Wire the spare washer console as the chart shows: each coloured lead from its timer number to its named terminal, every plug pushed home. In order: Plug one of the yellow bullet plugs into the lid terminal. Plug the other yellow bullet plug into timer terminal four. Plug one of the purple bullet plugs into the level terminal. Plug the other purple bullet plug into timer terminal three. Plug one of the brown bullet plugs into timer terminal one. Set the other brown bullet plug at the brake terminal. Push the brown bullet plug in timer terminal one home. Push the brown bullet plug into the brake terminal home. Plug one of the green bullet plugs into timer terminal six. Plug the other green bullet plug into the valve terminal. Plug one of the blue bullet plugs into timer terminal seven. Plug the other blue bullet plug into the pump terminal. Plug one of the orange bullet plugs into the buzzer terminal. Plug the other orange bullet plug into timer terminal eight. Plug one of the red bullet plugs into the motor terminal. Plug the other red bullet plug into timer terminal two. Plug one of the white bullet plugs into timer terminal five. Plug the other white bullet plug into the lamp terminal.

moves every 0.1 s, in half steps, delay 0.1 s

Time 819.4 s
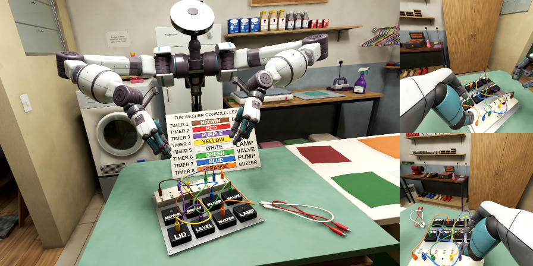C521 R464582427550587505511500401014t521534653i523582655m508555593e345506519 L527582446447585499489495599021t522471653i523413655m508446592e642507541

hold
Lt500504502i499494501
Lt499517503i498480502
Lt500532501i499471500
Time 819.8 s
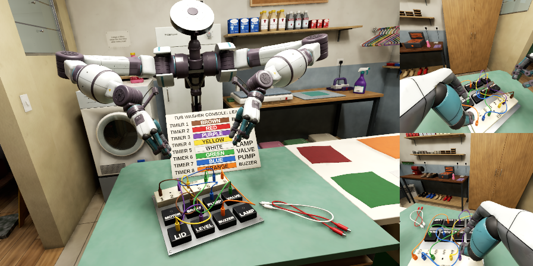C521 R464582427550587505511500401014t521534653i523582655m508555593e345506519 L526582446447585499489495599026t521474654i522409656m508445593e642507541

Lt500534498i500466496
Lt501526496
hold
hold
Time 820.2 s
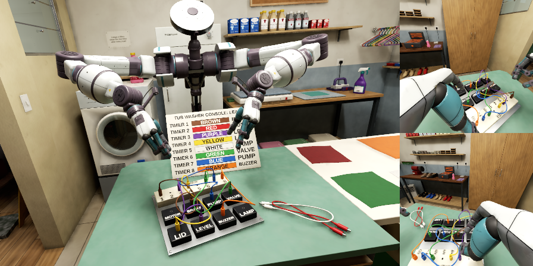C521 R464582427550587505511500401014t521534653i523582655m508555593e345506519 L526582446447585499489495599081t521511653i521372653m508445593e642507541

hold
hold
L508500492500504496500t500492502i500509502
L519500481500508494500t500489502i500512502
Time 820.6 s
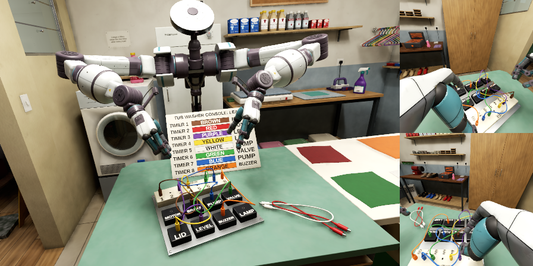C521 R464582427550587505511500401014t521534653i523582655m508555593e345506519 L527582446447585499490494599085t522513652i521371653m508445593e642507541

L532498468501512490500t500487501i500513501
L542498456501518486500t500488500i500511500
L553496447499522482500t499490500i500510500
L559498439497524480500t499490500i499510498e483474483
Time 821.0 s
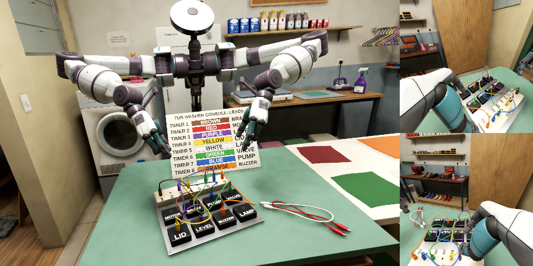C521 R464582427550587505511500401014t521534653i523582655m508555593e345506519 L536582437457590506503495600058t522496653i522390655m508445593e640502539

L564496435497526480500t500491498i500511492
L566496435495526478500t501490493i502510487
L566500435495526478500t502490486i503509483
L566502435493528478500t502490482i503508488
